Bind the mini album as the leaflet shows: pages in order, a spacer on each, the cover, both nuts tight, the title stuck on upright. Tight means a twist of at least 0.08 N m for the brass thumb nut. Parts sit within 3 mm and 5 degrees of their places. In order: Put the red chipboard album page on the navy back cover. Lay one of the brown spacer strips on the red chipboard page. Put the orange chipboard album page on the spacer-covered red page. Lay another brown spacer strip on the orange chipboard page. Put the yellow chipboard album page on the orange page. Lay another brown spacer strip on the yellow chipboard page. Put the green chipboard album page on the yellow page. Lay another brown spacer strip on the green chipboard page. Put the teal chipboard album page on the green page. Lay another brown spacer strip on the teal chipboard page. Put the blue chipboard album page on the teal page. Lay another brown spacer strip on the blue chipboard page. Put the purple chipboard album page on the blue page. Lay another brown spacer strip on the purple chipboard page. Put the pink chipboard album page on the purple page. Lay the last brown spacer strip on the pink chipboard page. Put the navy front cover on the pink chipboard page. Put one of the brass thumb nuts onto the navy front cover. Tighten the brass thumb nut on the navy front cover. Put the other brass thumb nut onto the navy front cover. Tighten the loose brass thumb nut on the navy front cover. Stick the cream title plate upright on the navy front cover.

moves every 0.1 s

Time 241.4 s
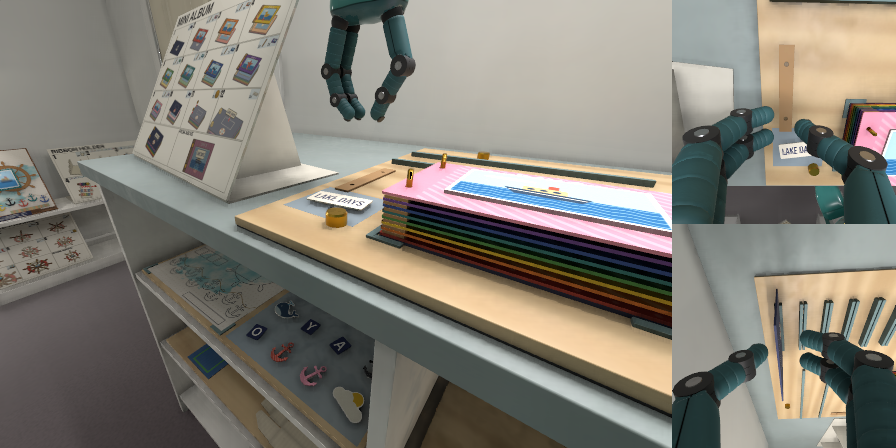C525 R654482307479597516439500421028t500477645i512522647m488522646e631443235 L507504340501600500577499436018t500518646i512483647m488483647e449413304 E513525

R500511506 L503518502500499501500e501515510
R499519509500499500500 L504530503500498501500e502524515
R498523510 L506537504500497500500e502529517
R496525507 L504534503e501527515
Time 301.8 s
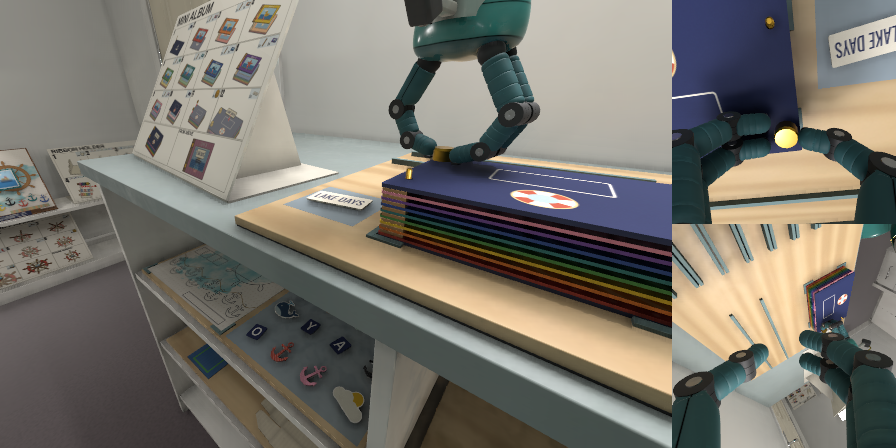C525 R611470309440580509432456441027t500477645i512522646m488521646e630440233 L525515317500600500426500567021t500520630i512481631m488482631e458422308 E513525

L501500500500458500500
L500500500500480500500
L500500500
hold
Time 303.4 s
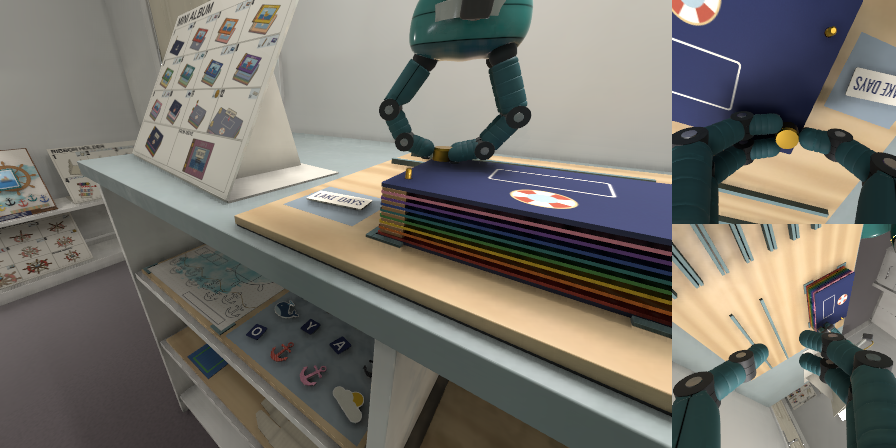C525 R611470309440580509432456441027t500477645i512522646m488521646e630440233 L525515316500600500406500535013t500521630i512491631m488490631e460419306 E513525

Lt500495498i500502499m500503498
Lt500493497i500503498m500506497
L500500500500510500500t500493497i500504498
L500500500500531500500t500493497i500505497m500507497
L499500500500547500500
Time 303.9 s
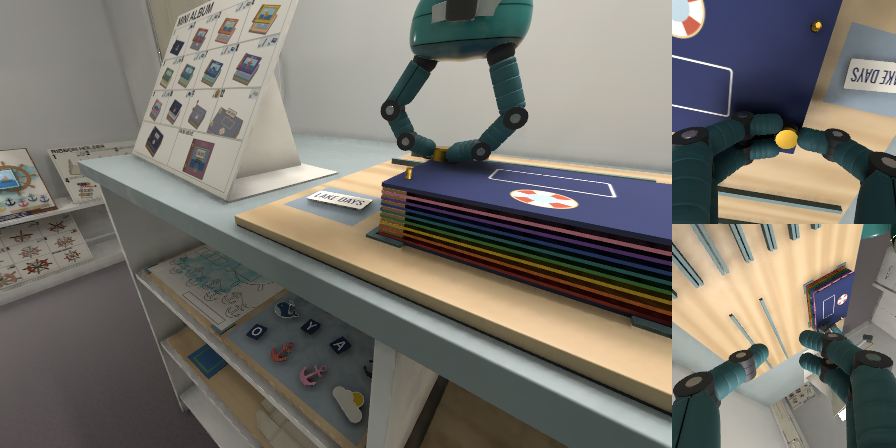C525 R611470309440580509432456441027t500477645i512522646m488521646e630440233 L525515316500600500415500553011t500519629i512491631m488490631e459421307 E513525

L499500500500553500500
L500500500501554500500t500492497i500506497m500508497
L500501500501554500500t500492496i500507497m500508496
L500501501501554500500t500491495i500507496
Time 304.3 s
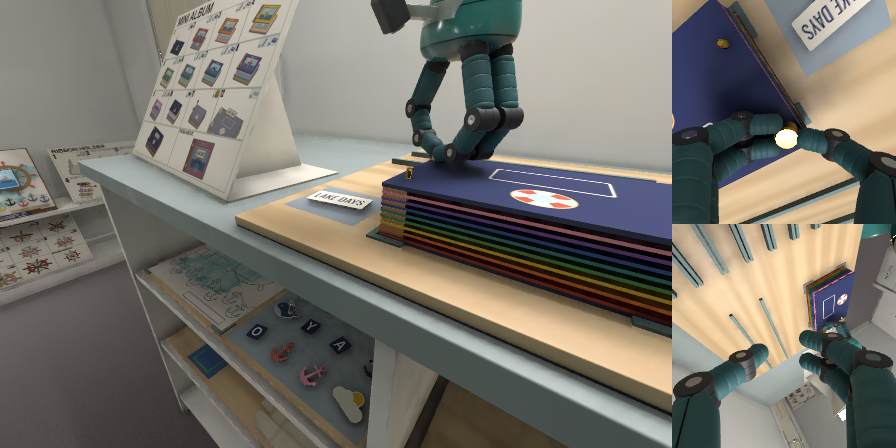C525 R611470309440580509432456441027t500477645i512522646m488521646e630440233 L525515316501600500479500598011t500519630i512491631m488490631e455427311 E513525

L500501501500554501500e495509505
L500501500500553501500
L500501500501554500500
L500501500501554500500
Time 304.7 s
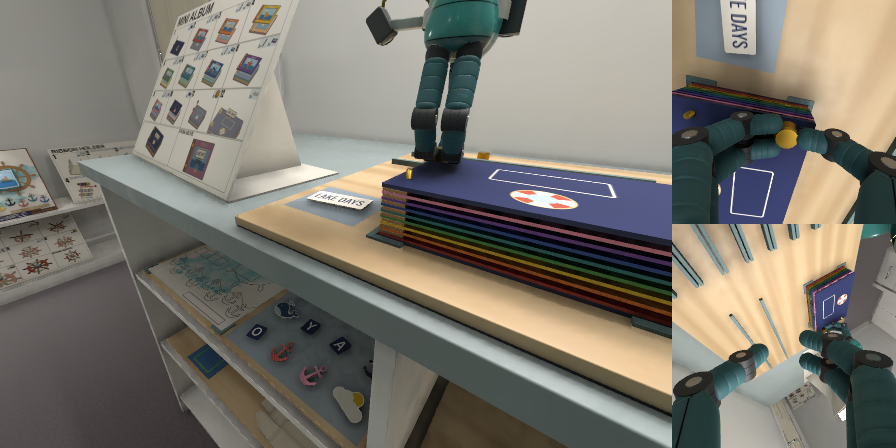C525 R611470309440580509432456441027t500477645i512522646m488521646e630440233 L525515316500600500556500583011t500518629i512491631m488490631e453432314 E513525

L501501500501554500500
L501501500500554500500e498510504
L501501500500554500500
L501501499500554500500
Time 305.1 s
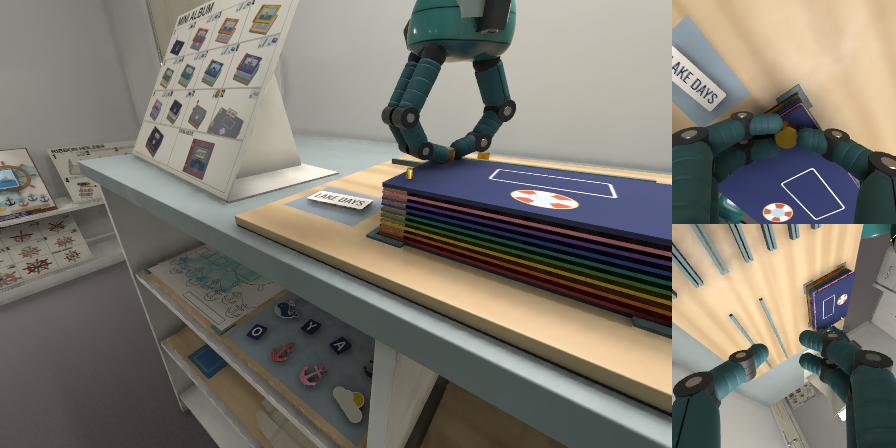C525 R611470309440580509432456441027t500477645i512522646m488521646e630440233 L525515317500600500599500517011t500518629i512491631m488490631e452436315 E513525

L501501499500554500500e497508503
L501501499500554500500
L501502499500554500500
L501502498500555499500e497506502
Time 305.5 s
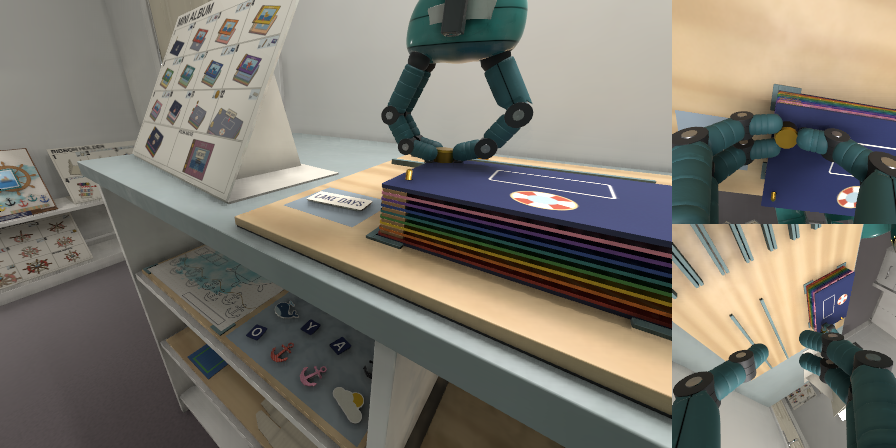C525 R611470309440580509432456441027t500477645i512522646m488521646e630440233 L525515317499600500580501440011t500518629i512491631m488490631e451440317 E513525

L501502498500554499500
L500501498500554500500
L500502498500554500500
L500502498500554500500
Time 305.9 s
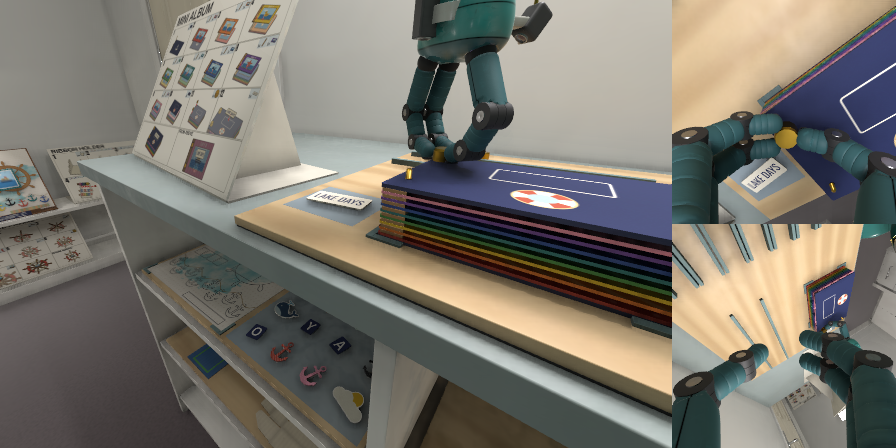C525 R611470309440580509432456441027t500477645i512522646m488521646e630440233 L525515317500600501513501401011t500518629i512491631m488490631e450443318 E513525

L500502498500555500500e498507502
L499502498499555501500
L499502498500554501500
L499502498500554501500
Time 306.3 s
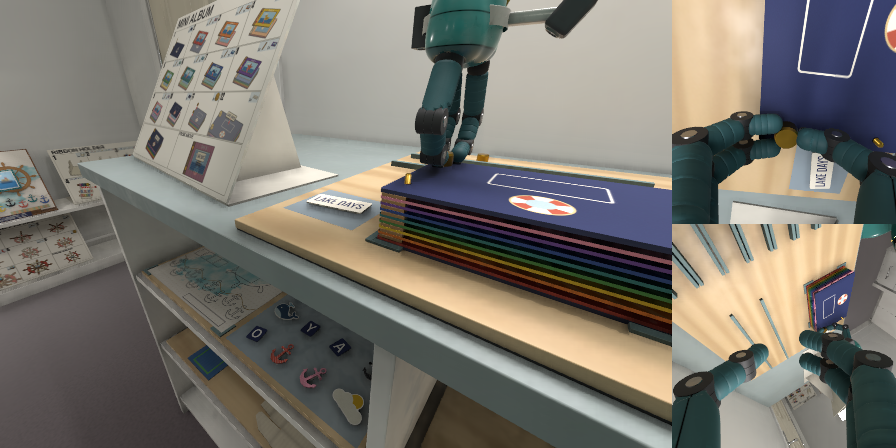C525 R611471308440580509432456441027t500477645i512522646m488521646e630440232 L525516317501600501437501423011t500518629i512491631m488490631e450447318 E513525

L499502498499554501500e499506502
L499502499499544501500
L498502499500523500500
hold
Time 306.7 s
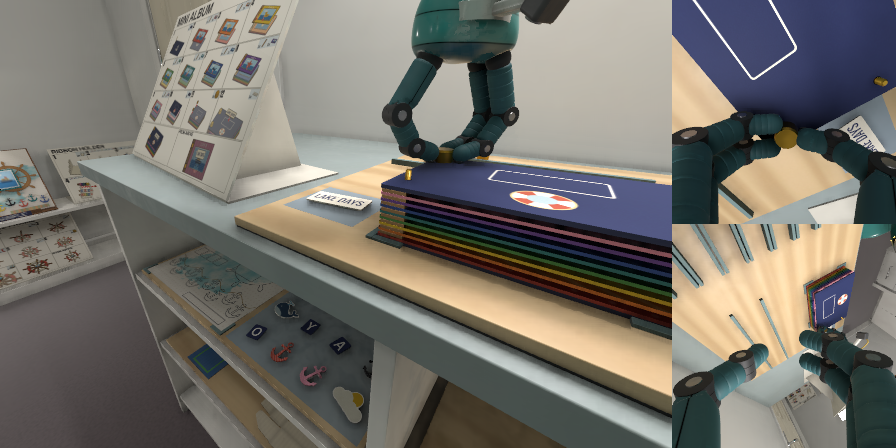C525 R611470309440580509432456441027t500477645i512522646m488521646e630440233 L526515317501600501404501472011t500518629i512491631m488490631e450448319 E513525

L498502500499500501500
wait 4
Lt500495497i500504498m500504498
Lt500499500i500501500m500501500
Lt500501500i500499500m500499500
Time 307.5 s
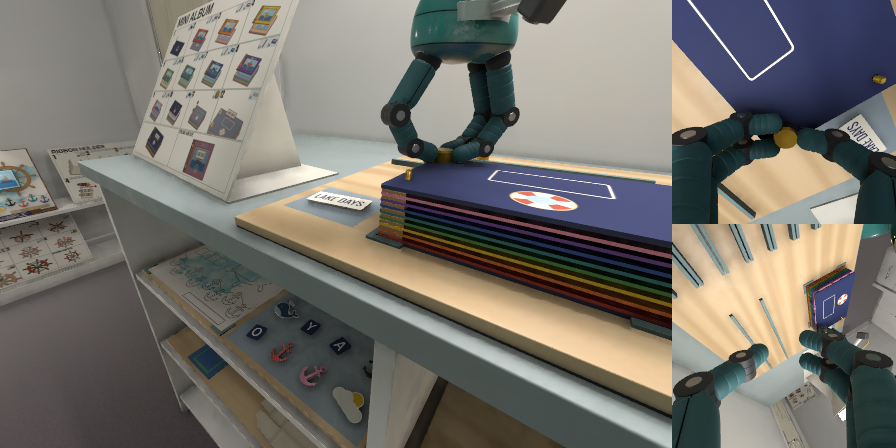C525 R611470309440580509432456441027t500477645i512522646m488521646e630440233 L525515317501600500404501473012t500519630i512490631m488490631e450449319 E513525

Lt500503500i500497500m500497500
Lt500504500i500496500m500496500
Lt500504500i500492500m500492500
L500500500500500500500t500501500i500492500m500492500
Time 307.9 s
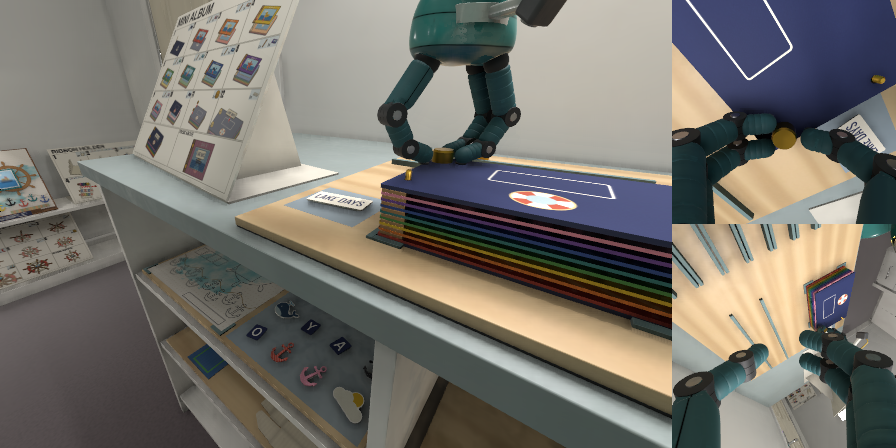C525 R611470309440580509432456441027t500477645i512522646m488521646e630440233 L525516317500600500404500473021t500523629i512484631m488484631e450449319 E513525

Lt500499500m500493500
Li500498500m500495500
Lt500498500
L500500500500490500500t500498500i500501500m500501500
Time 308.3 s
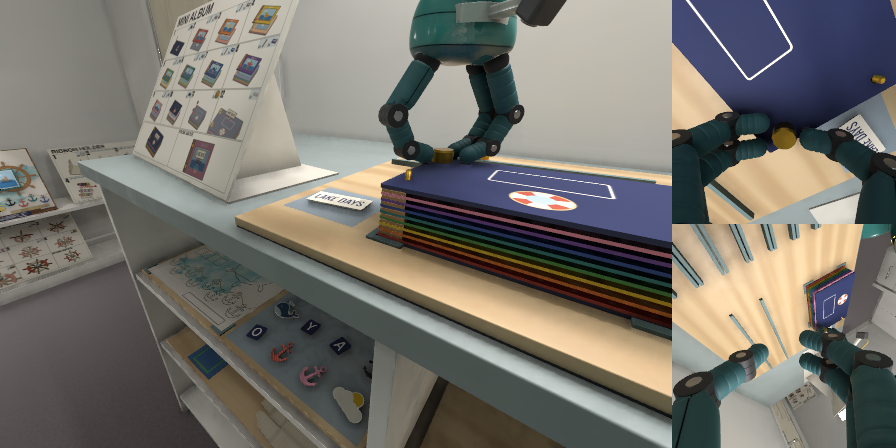C525 R611470309440580509432456441027t500477645i512522646m488521646e630440233 L525516317500600500404500471024t500521629i512481631m488479631e450449319 E513525

L500500500500469500500m500502500
L500500500500452500500m500503500e501493498
L501500500500447500500
L500499500500446500500
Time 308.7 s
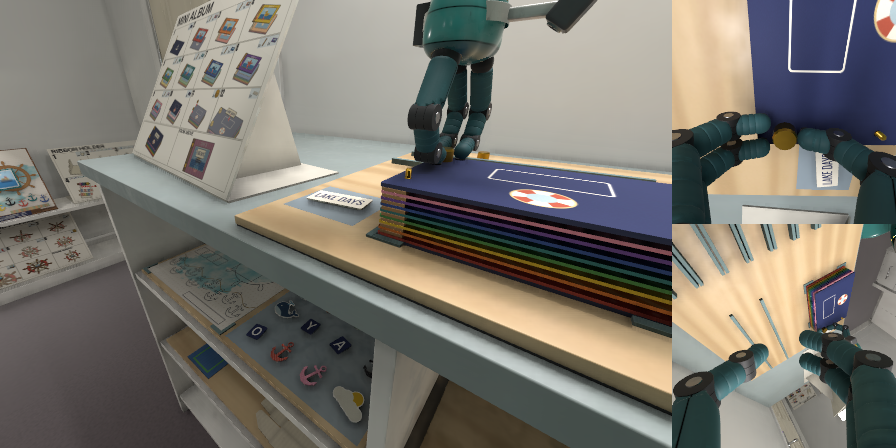C525 R611470309440580509432456441027t500477645i512522646m488521646e630440233 L525515317500600500444500417021t500520629i512481631m488481631e450446318 E513525

L500499500500446500500e502492498
L500499501500446499500
L500500500500446499500
L500500500499446500500e502493498
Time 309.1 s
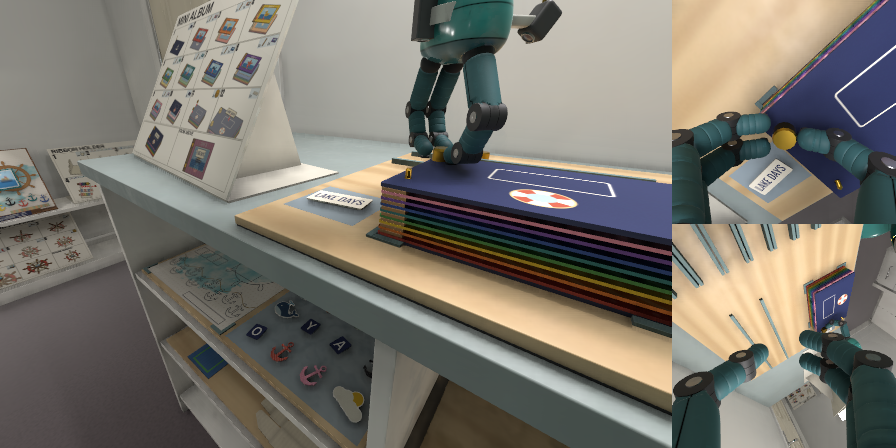C525 R611470309440580509432456441027t500477645i512522646m488521646e630440233 L525515317500600500522500402021t500520629i512481631m488482631e450444318 E513525

L500500500499446500500
L500500500500446500500
L500500500500446500500e502490497
L500499500500446500500
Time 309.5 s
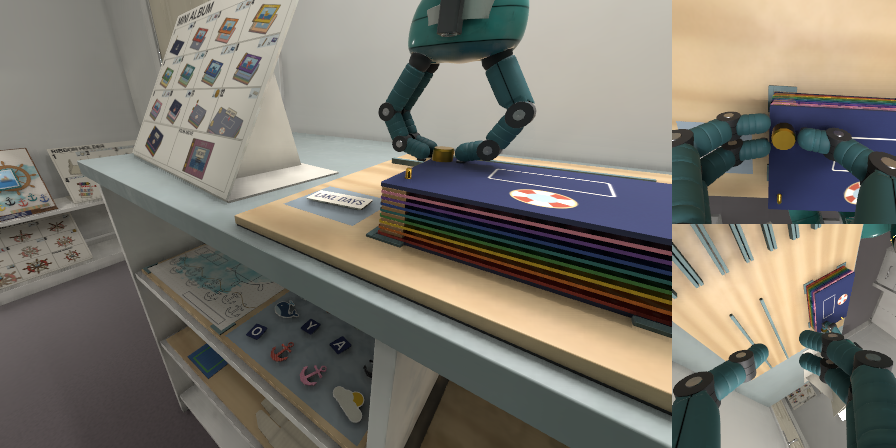C525 R611470309440580509432456441027t500477645i512522646m488521646e630440233 L525515317500600500586500448021t500520629i512481631m488482631e451440317 E513525

L500500500500446500500
L500500499500446500500
L500500499500446500500e502489496
L500500500500446499500
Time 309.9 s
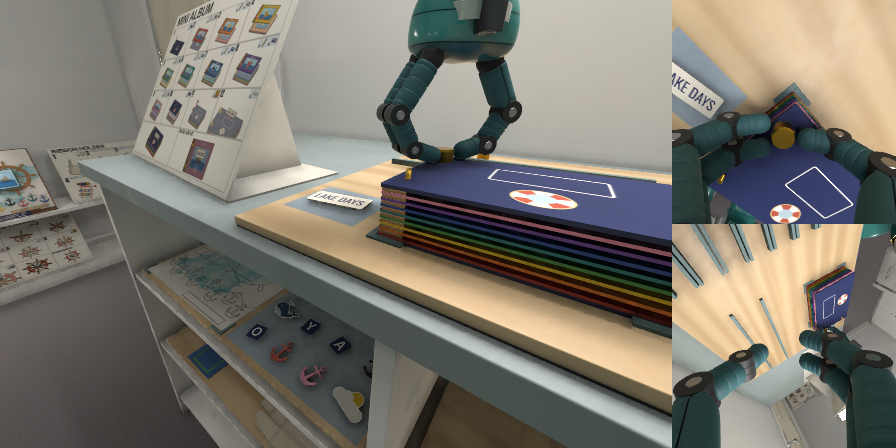C525 R611470309440580509432456441027t500477645i512522646m488521646e630440233 L525515317500600500596500526021t500520629i512481631m488482631e452436315 E513525

L500500500500446500500
L500500500499446500500
L501500499499446500500e504489495
L501500500500446500500
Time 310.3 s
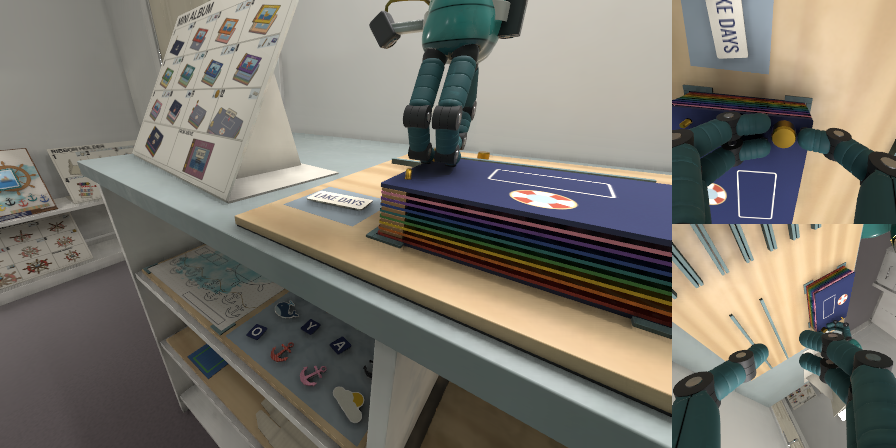C525 R611470309440580509432456441027t500477645i512522646m488521646e630440233 L525515316500600500547500588021t500520629i512481631m488482631e454432314 E513525

L501499500500446500500
L500499500500446499500
L500500500499446500500e505487493
L500500500499446500500
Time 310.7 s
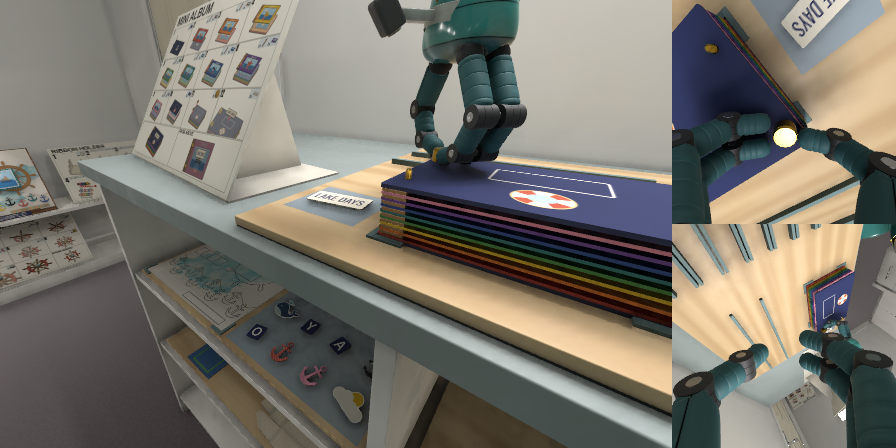C525 R611470309440580509432456441027t500477645i512522646m488521646e630440233 L525515317500600500469500595021t500520629i512481631m488482631e456427311 E513525

L501500500500446500500
L500500500500446500500
L500499500499446500500
L501500500499457499500
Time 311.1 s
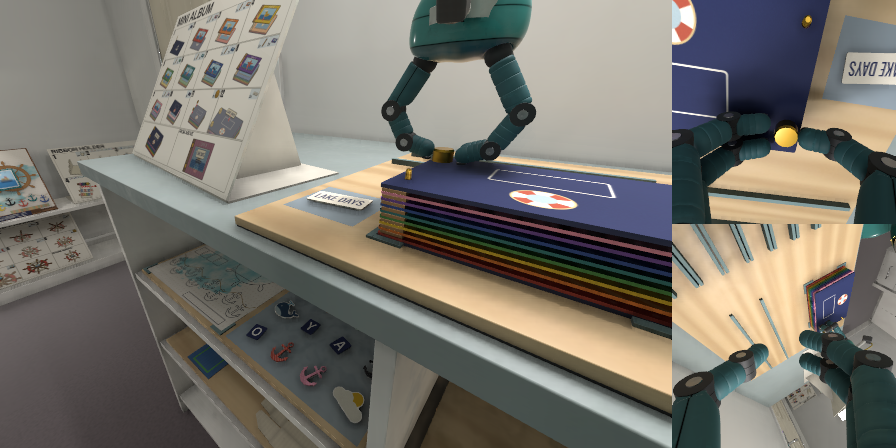C525 R611470309440580509432456441027t500477645i512522646m488521646e630440233 L525515317500600500411500545021t500520629i512481631m488482631e459422308 E513525

L501500500500478500500
L500500499
L500500499500499500500
Lt500499500
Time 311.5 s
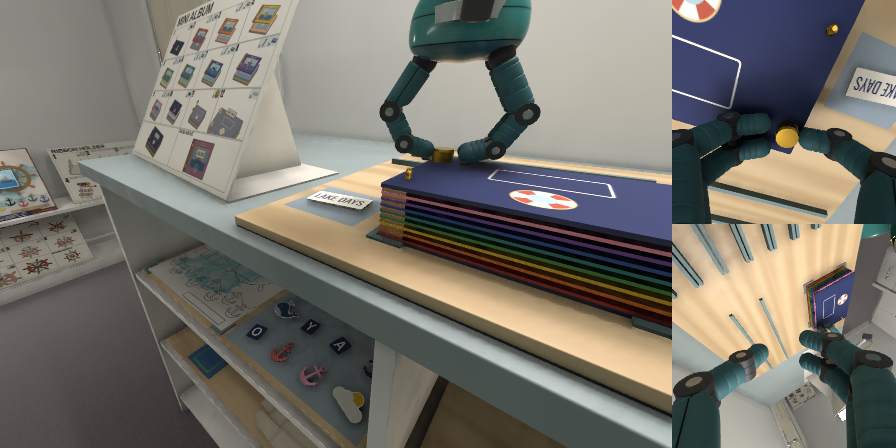C525 R611470309440580509432456441027t500477645i512522646m488521646e630440233 L525515317500600500406500534022t500520630i512481631m488482631e460421307 E513525

hold
Lt500501500i500505500m500505500
hold
L500500500i500505500m500505500
Li500505500m500505500
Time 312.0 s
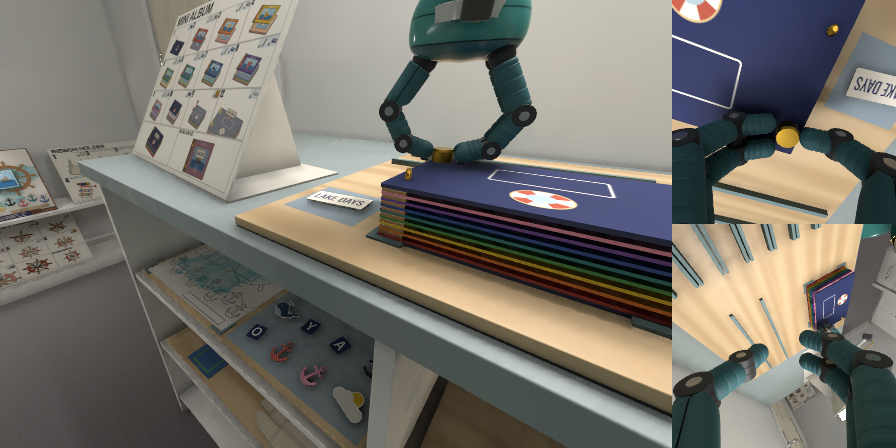C525 R611470309440580509432456441027t500477645i512522646m488521646e630440233 L525515317500600500406500534018t500521630i512486631m488486631e460421307 E513525

Li500505500m500505500
Li500505500m500505500
Li500505500m500505500
Lt500498500i500501500m500501500
Lt500494498i500502498m500502498
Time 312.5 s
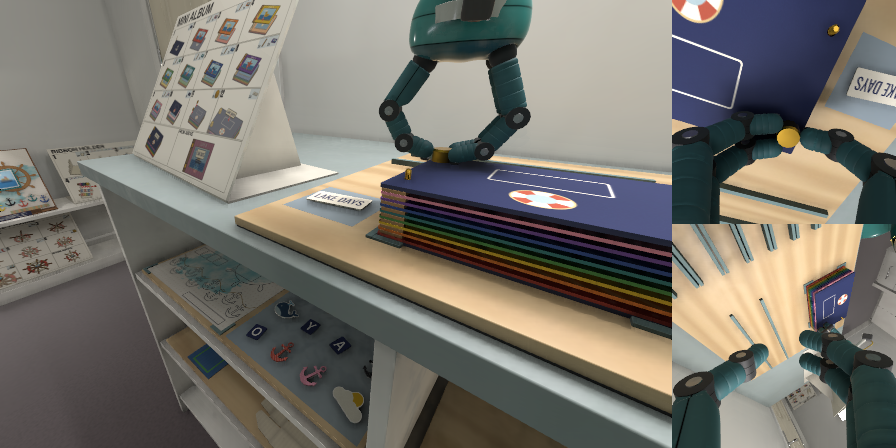C525 R611470309440580509432456441027t500477645i512522646m488521646e630440233 L525515317500600500406500534013t500520630i512490631m488491631e460421307 E513525

Lt500491497i500504497m500503497
Lt500490495i500507495m500506496
Lt500492496i500507496
L500500500500510500500t500491496i500509496m500507497
L500500500500532500500
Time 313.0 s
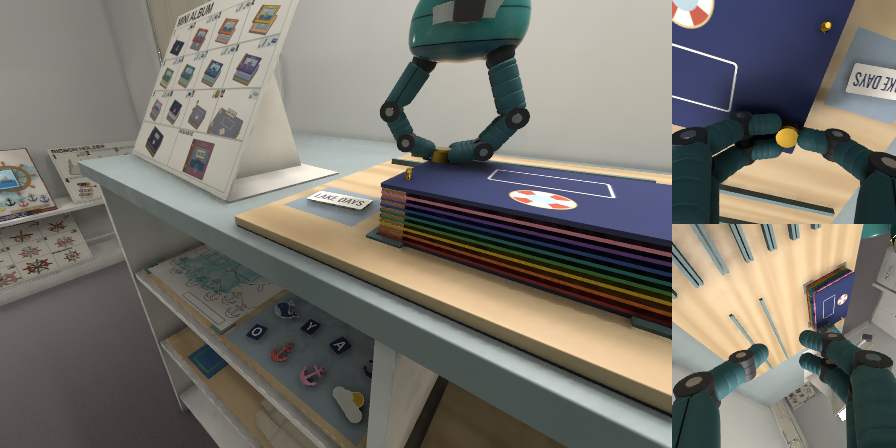C525 R611470309440580509432456441027t500477645i512522646m488521646e630440233 L525515317500600500411500545011t500519630i512490631m488492631e459421307 E513525

L500500500501548500500e494510507
L500501500501553500500
L499501500501554501500
L499501501501554501500
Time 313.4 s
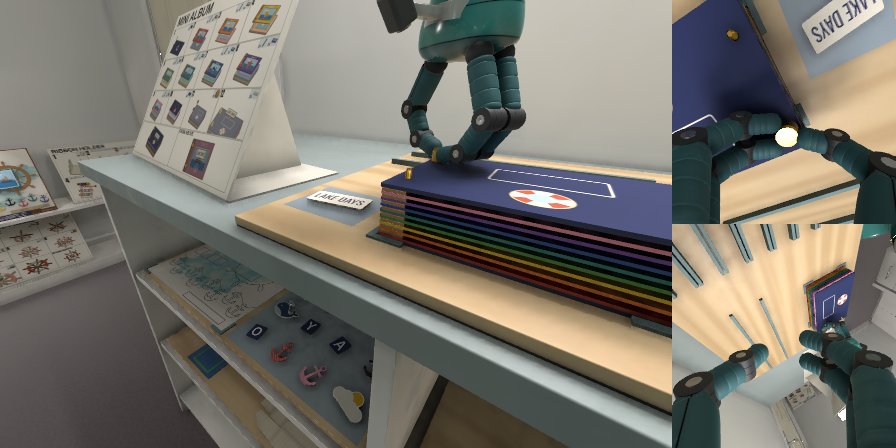C525 R611470309440580509432456441027t500477645i512522646m488521646e630440233 L525515316500600500470500595011t500518630i512489632m488492631e456426311 E513525

L500501501501554500500e495510506
L500501501500554500500
L500501501500554500500
L500501501501554500500
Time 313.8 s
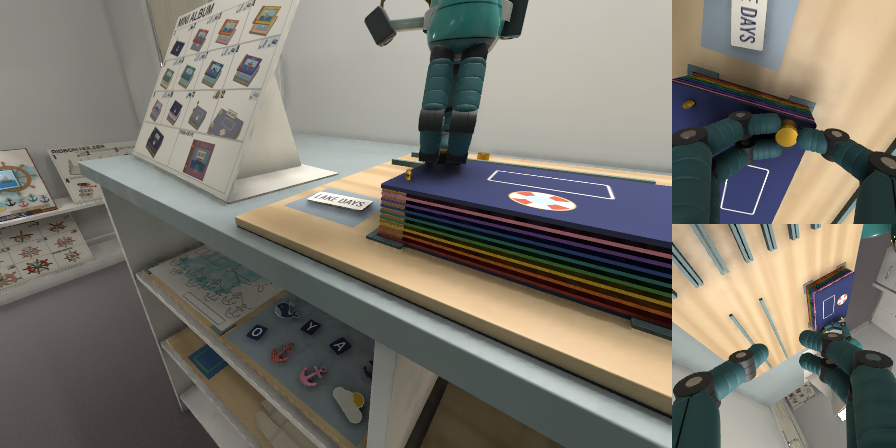C525 R611470309440580509432456441027t500477645i512522646m488521646e630440233 L525515316500600500548500588011t500518630i512489632m488492631e454431313 E513525

L500501501501554500500
L501501501501555500500e499508503
L501502501500555500500i500510494
L501502501500554500500
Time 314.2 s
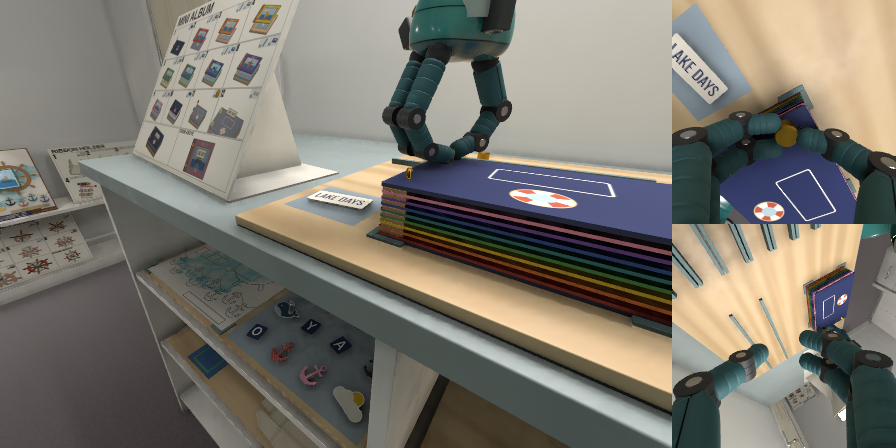C525 R611470309440580509432456441027t500477645i512522646m488521646e630440233 L525515317499600500597501525011t500518630i512489631m488492631e452435315 E513525

L502502501500554499500
L502501501500554499500e498508503
L502501500500554500500
L502502500501554500500
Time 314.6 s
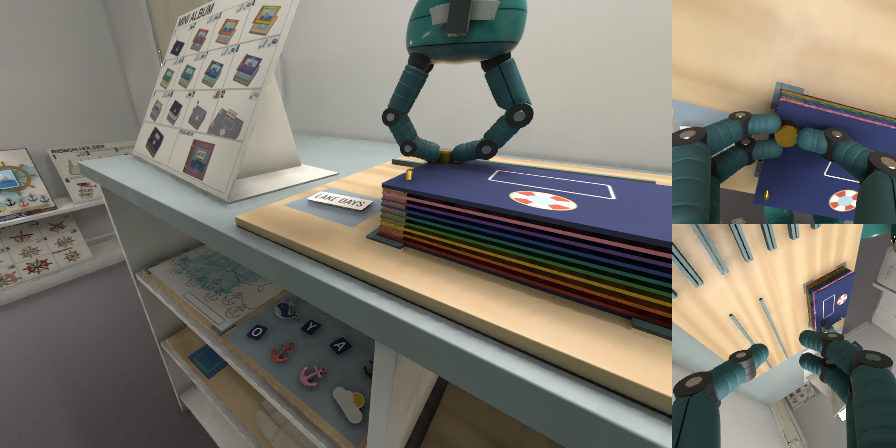C525 R611470309440580509432456441027t500477645i512522646m488521646e630440233 L525515317499600500585501448011t500518630i512489631m488492631e451439317 E513525

L502502500500555499500
L502502499500555499500e499507502
L502501499500554500500
L502501498500554500500
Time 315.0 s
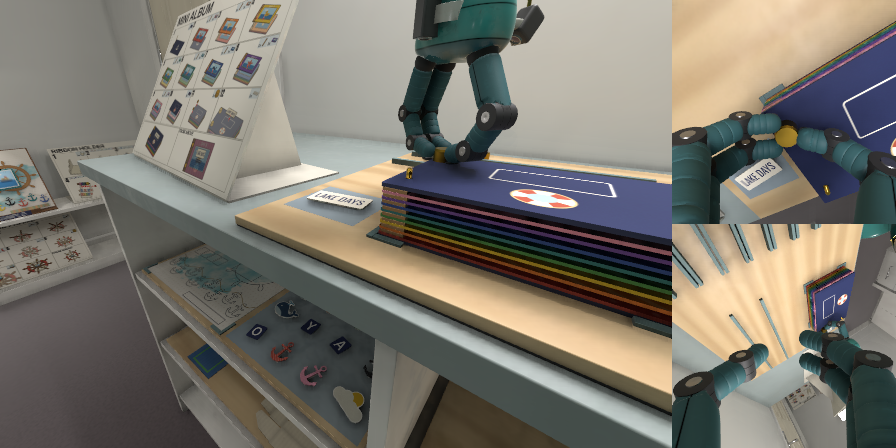C525 R611470309440580509432456441027t500477645i512522646m488521646e630440233 L525515317500600501521501402011t500518630i512489631m488492631e450442317 E513525

L502502498499555500500
L501502498499555500500
L501502498500555501500e500505501
L501502497500554501500
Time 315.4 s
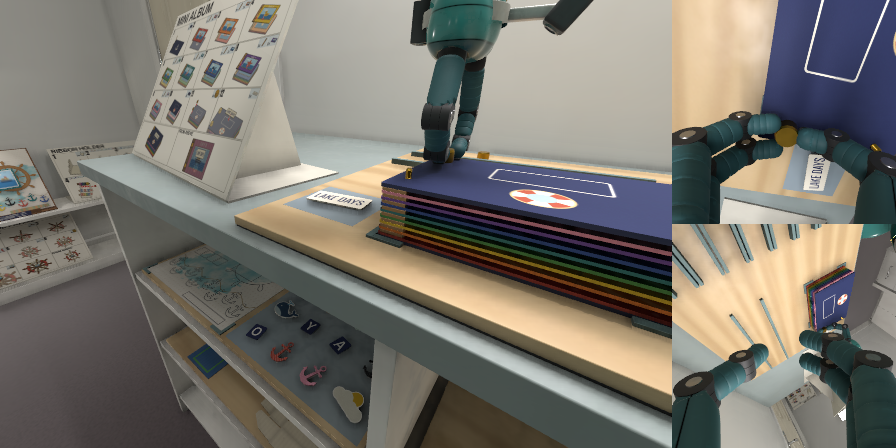C525 R611470309440580509432456441027t500477645i512522646m488521646e630440233 L525515317500600501443501418011t500518630i512489631m488492631e450446318 E513525

L500502497499554501500
L500502497499555500500
L499502498500545500500e500503501
L499502498500523501500
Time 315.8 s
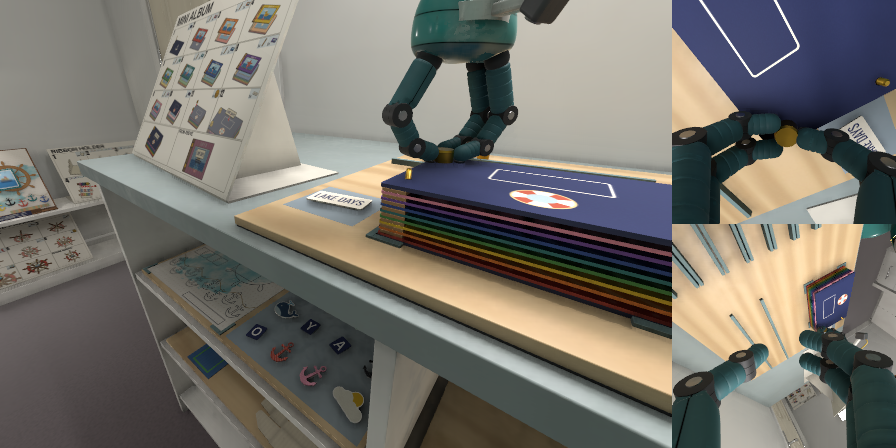C525 R611470309440580509432456441027t500477645i512522646m488521646e630440233 L526515317501600501404501473010t500518630i512489631m488492631e450448319 E513525

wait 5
Lt500494497i500507496m500504498
Lt500499499i500502499m500501499
Lt500501500i500499500m500499500
Lt500503500i500498500m500498500
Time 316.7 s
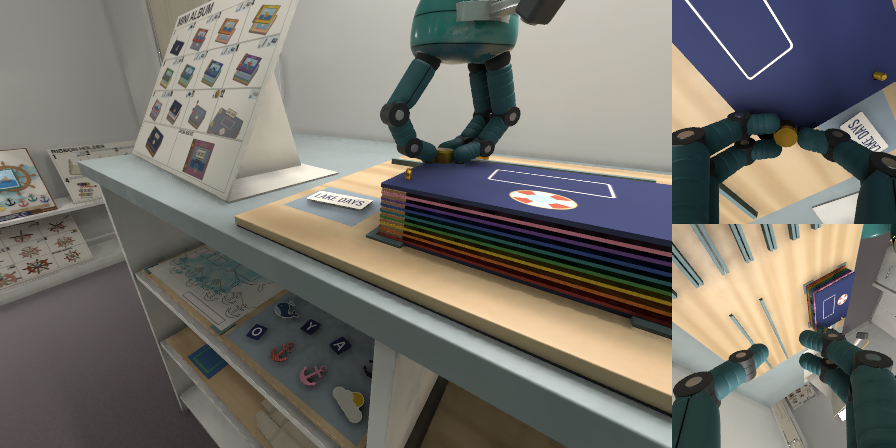C525 R611470309440580509432456441027t500477645i512522646m488521646e630440233 L525515317500600501403500475013t500519630i512488631m488491631e450448319 E513525

Lt500504500i500496500m500496500
Lt500505500i500493500m500493500
Li500492500m500490500
Li500493500
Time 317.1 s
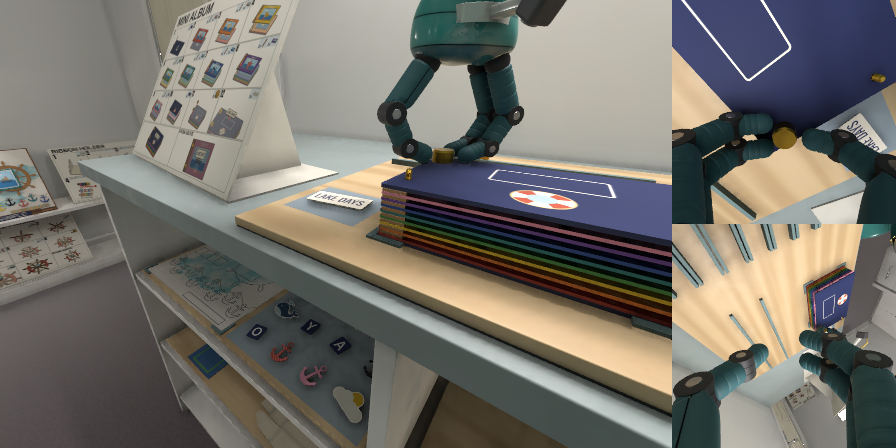C525 R611470309440580509432456441027t500477645i512522646m488521646e630440233 L525516317500600500403500474024t500523629i512482630m488483630e450448319 E513525

Lm500497500
Lt500501501
L500500500500493500500t500497501i500498500
L500500500500473500500t500496500i500501500
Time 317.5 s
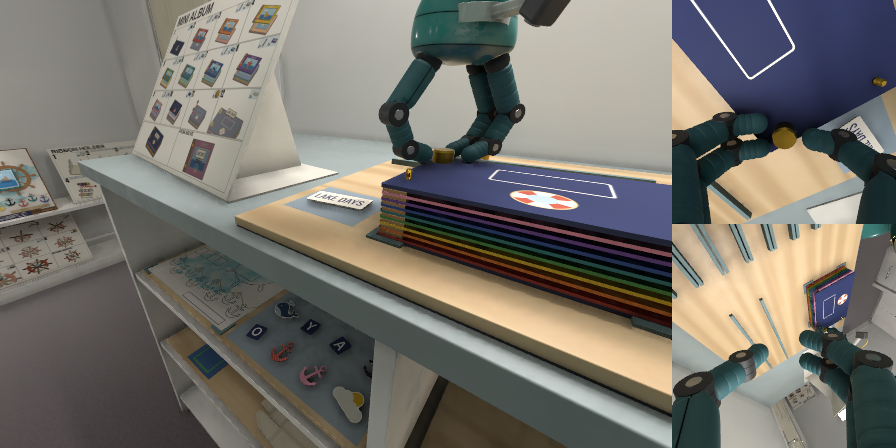C525 R611470309440580509432456441027t500477645i512522646m488521646e630440233 L525516317500600500406500466025t500523630i512479630m488481630e450448319 E513525

L500500500500455499500t500494498i500503499m500502499
L500500500500447499500t500493497i500505498m500504498
L500500501500446500500t500494497i500505498m500505498e502492498
L500500501500446500500t500502501i500500501m500498501
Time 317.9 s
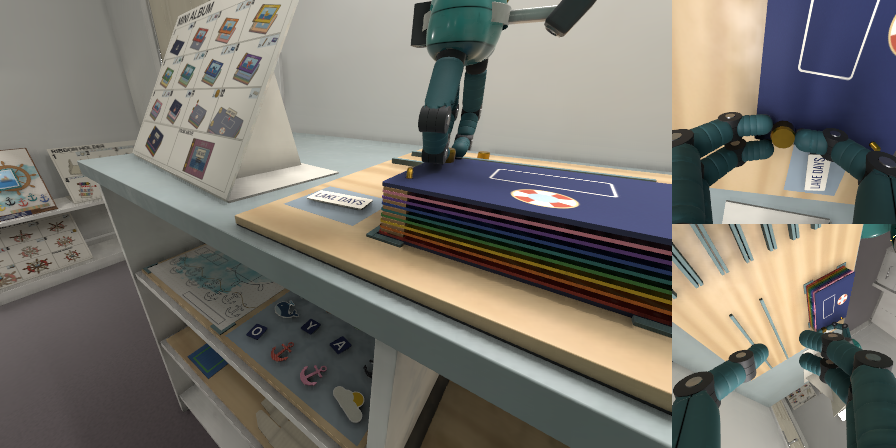C525 R611470309440580509432456441027t500477645i512522646m488521646e630440233 L525516317500600500457500410015t500517627i512483629m488485629e450446318 E513525

L500499500500446499500t500503503m500497502
L500499500499446499500t500503503
L500500500499445500500t500502501e501492498
L500500500500445500500t500501500
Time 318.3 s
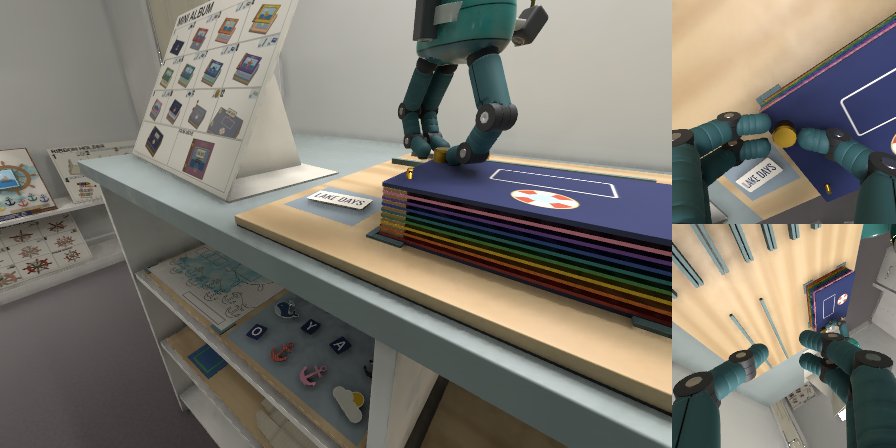C525 R611470309440580509432456441027t500477645i512522646m488521646e630440233 L525516317500600500537500407021t500520630i512482630m488482631e450444318 E513525

L500500500500446500500
L500501500499446500500t500499500e501493498
L500500500500446500500
L500500500500446500500
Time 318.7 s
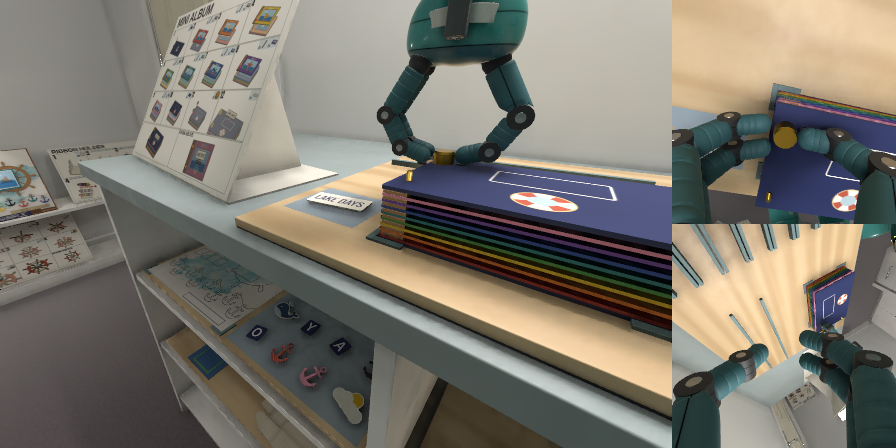C525 R611470309440580509432456441027t500477645i512522646m488521646e630440233 L525516317500600500592500462021t500520630i512482630m488482631e451440317 E513525

L500500500500446500500e502489496
L500500500500445500500
L500500499500446500500
L500500499499446499500
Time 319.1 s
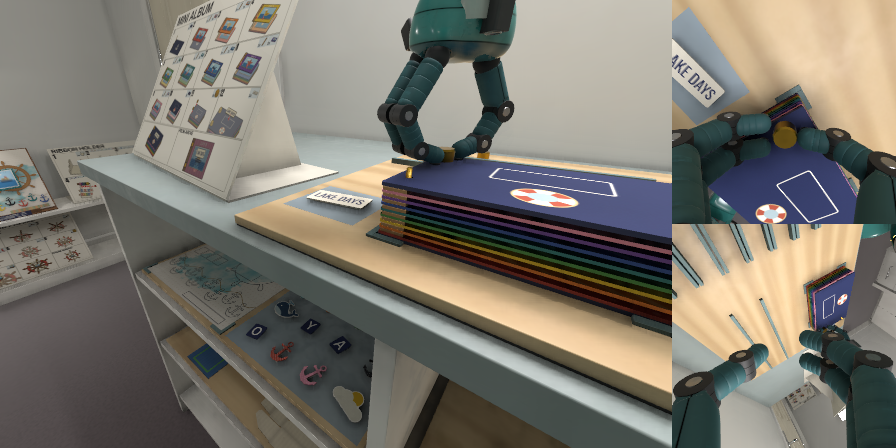C525 R611470309440580509432456441027t500477645i512522646m488521646e630440233 L525515317500600500591500541021t500519630i512482630m488482631e452436315 E513525

L500500500499446499500
L500499500500446500500e505488495
L500500500500446500500t500500499
L501500500499446500500
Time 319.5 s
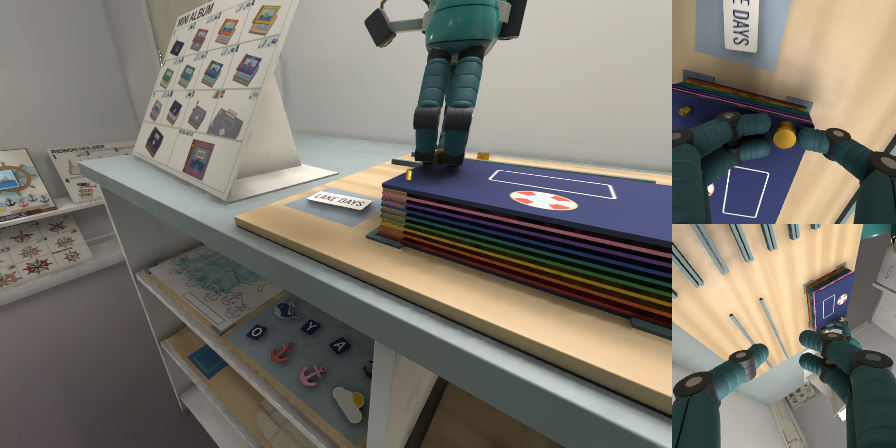C525 R611470309440580509432456441027t500477645i512522646m488521646e630440233 L525516317500600500533499594021t500519629i512482630m488482631e453432314 E513525

L500500500499445500500e506489494
L500499500500445500500
L501499500500446500500
L501500500499446500500
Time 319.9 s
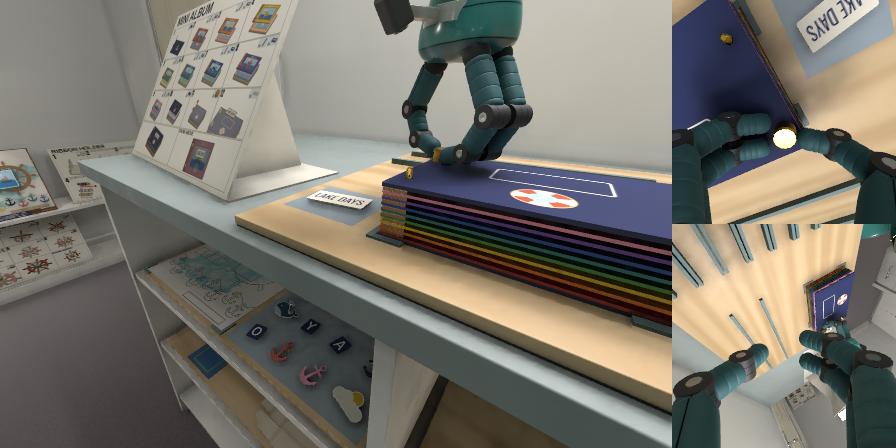C525 R611470309440580509432456441027t500477645i512522646m488521646e630440233 L525515317500600500454500589021t500520629i512482630m488482631e456427311 E513525

L500500500499446499500e507487492
L500500500500446500500
L500499500500453500500
L500500500500473500500
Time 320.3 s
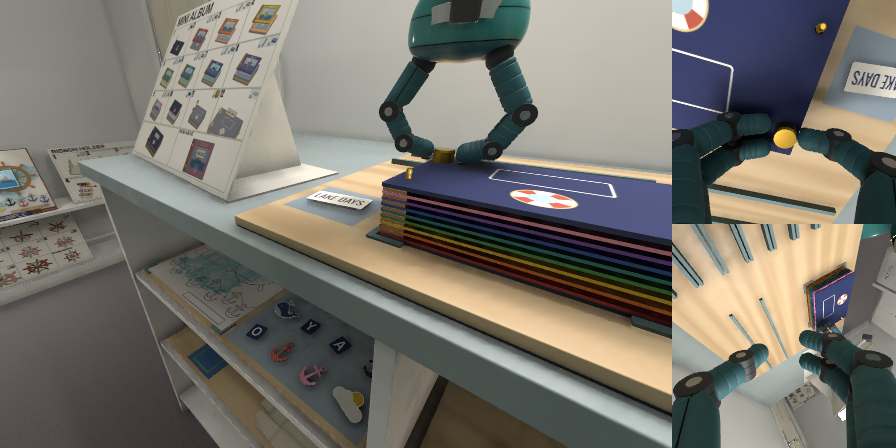C525 R611470309440580509432456441027t500477645i512522646m488521646e630440233 L525515317500600500407500537021t500520629i512482630m488482631e459421307 E513525

L500500500500491500500
hold
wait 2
Lt500495500i500505500m500505500
hold
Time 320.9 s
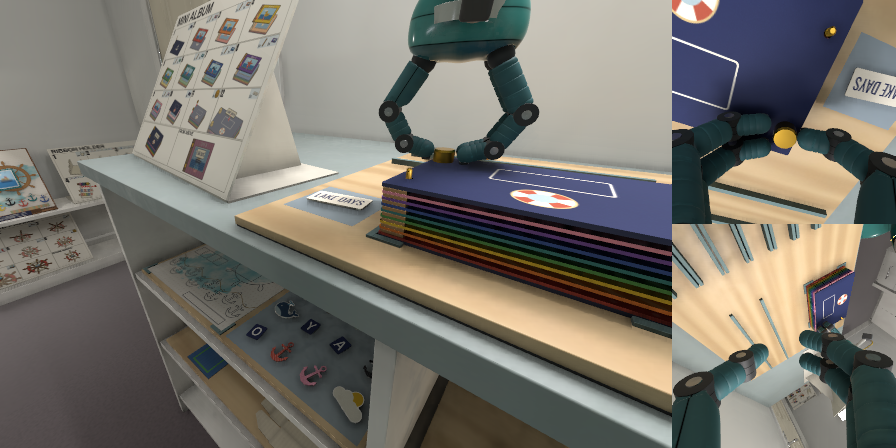C525 R611470309440580509432456441027t500477645i512522646m488521646e630440233 L525515317500600500406500534019t500519629i512483630m488483631e459421307 E513525

Lt500501500i500505500m500505500
Lt500502500i500505500m500505500
Li500505500m500505500
Li500505500m500501500
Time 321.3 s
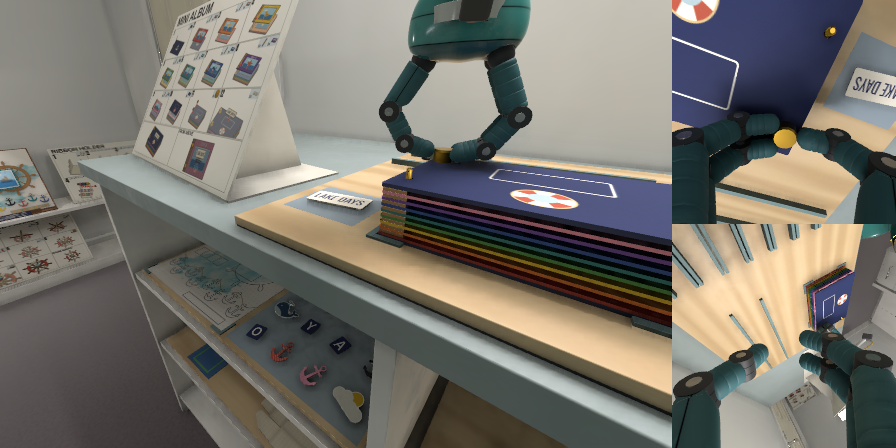C525 R611470309440580509432456441027t500477645i512522646m488521646e630440233 L525515317500600500406500534014t500519630i512489631m488488631e459421307 E513525

Li500505500
Lt500497499i500501499m500502499
Lt500495498i500501498m500504498
hold
L500501500500506500500t500497499
L500500500500526500500
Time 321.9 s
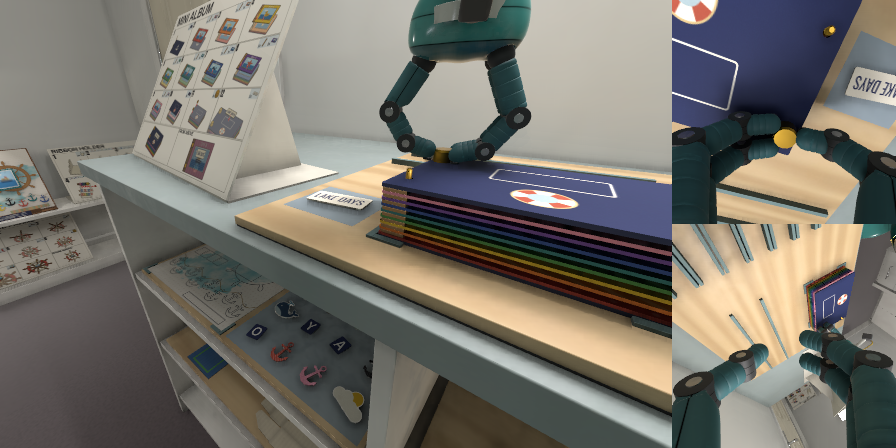C525 R611470309440580509432456441027t500477645i512522646m488521646e630440233 L525516317500600500407500537012t500518629i512489631m488489631e459421307 E513525

L500500500500544500500i500503499
L500500500500550500500t500497499
L499500500500551500500i500503498
L499501500501552500500t500496498i500504498e494510506
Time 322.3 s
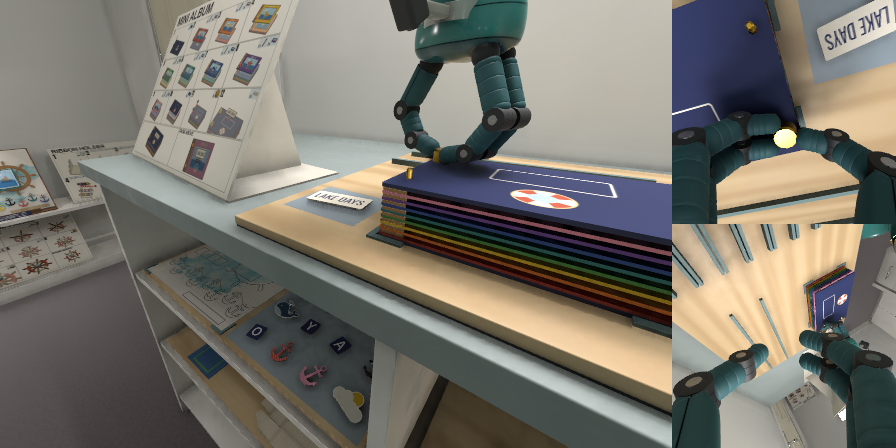C525 R611470309440580509432456441027t500477645i512522646m488521646e630440233 L525515317500600500453500588012t500518629i512489631m488489631e456427311 E513525

L500501500501552500500
L500500500500552500500
L500501500500552500500
L500501500501552500500
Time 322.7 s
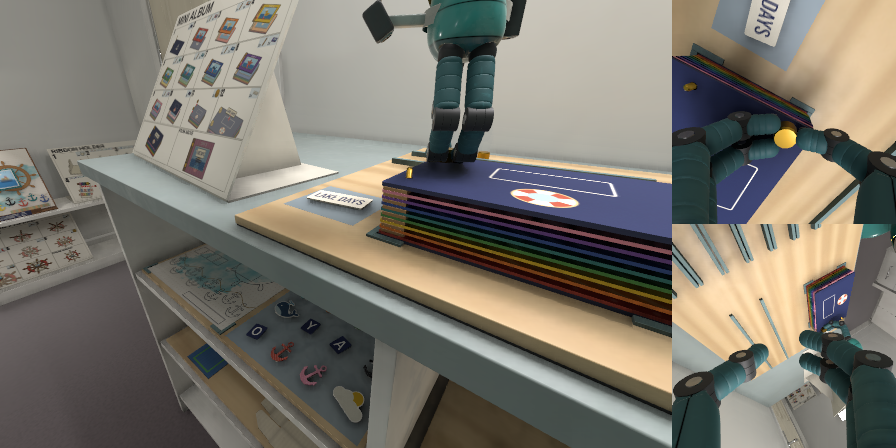C525 R611470309440580509432456441027t500477645i512522646m488521646e630440233 L525515316500600500529500596012t500518629i512489631m488489631e454431313 E513525

L500501500501551500500e497506503
L500501500500552500500
L500501500500552500500
L500501500501552500500
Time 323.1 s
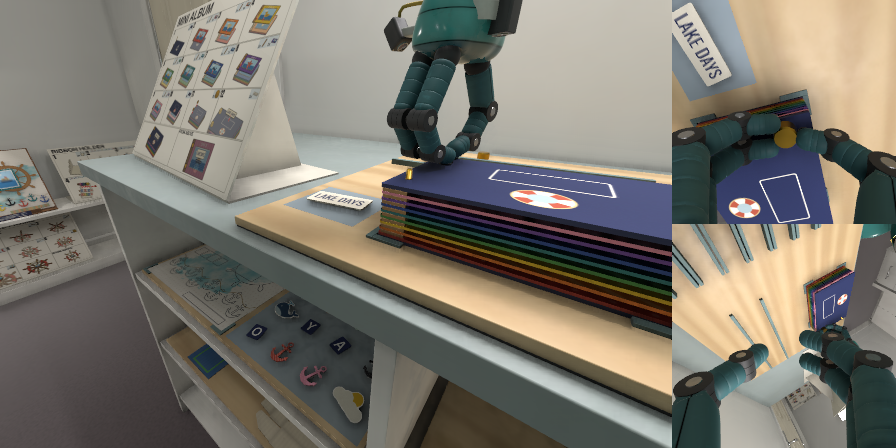C525 R611470309440580509432456441027t500477645i512522646m488521646e630440233 L525516317500600500587500549012t500518629i512489630m488489631e452435315 E513525

L500501500501552500500
L500501500500552500500
L500501500500552500500e499506502
L500501500501552500500
